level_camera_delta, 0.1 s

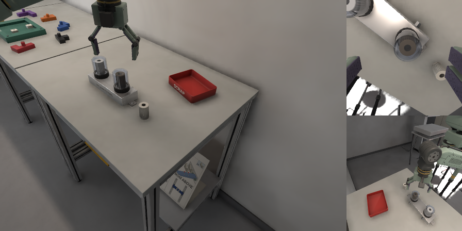R -164 312 636, 0 100 0, 100 0 -7, 110. Base. Camera 1326, 3 66 75, 100 -5 0

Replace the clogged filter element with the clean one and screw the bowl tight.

R504527498500519500464 B500500500
